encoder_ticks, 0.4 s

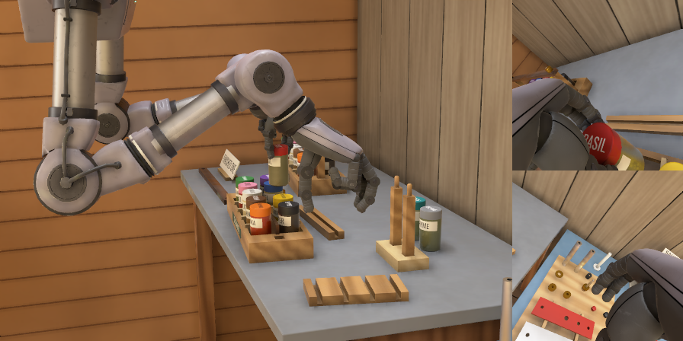R joints -12 12 135 8 -85 9, 385 -300 269, 0 0 -100, 100 0 0, 63, tips 14 8 124, 24 85 125, 5 85 126, -11 40 66, -27 38 59. L joints -12 7 118 -21 -82 50, 381 374 203, 0 0 -100, -67 -75 0, 40, tips 15 -18 124, 23 -73 125, 5 -73 125, -12 -43 55, -28 -40 50. Torso joints 654. Base. Camera 174 -1361 588, 8 97 -24, 100 -9 -3
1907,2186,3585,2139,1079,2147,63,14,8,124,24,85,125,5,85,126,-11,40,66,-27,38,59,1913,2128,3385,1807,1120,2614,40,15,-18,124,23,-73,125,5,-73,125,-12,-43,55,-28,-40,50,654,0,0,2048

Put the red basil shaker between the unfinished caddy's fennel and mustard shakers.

1907,2186,3585,2139,1079,2148,63,15,8,124,24,85,125,5,85,126,-12,40,66,-27,38,59,1891,2118,3302,1784,1224,2641,26,17,-42,118,22,-61,122,5,-60,121,-12,-42,56,-27,-40,51,654,0,0,2048
